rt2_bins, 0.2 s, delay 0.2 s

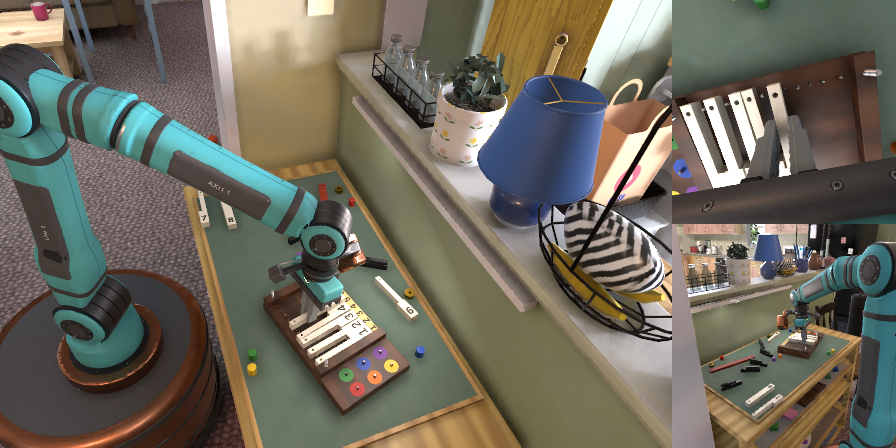R 613 44 65, -9 -12 -99, -81 59 1, 11. Camera 805 -502 863, -19 70 -68, 95 31 5

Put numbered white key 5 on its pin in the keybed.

0 128 128 124 128 128 128 237
